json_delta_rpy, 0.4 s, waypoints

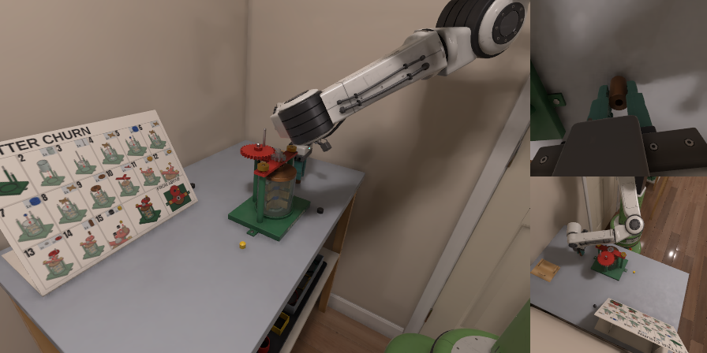R 695 -86 38, -1 0 -100, 10 -99 0, 23. Base. Camera 359 724 472, 45 -76 -46, -84 -53 6

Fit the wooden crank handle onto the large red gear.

{"arm": {"position": {"x": 17.6, "y": 60.5, "z": 126.3}, "rotation": {"roll": 0.0, "pitch": -0.1, "yaw": 0.0}, "grip": 0.00}, "base": {"forward": 0.0, "left": -0.1, "turn_left": 0.0}}
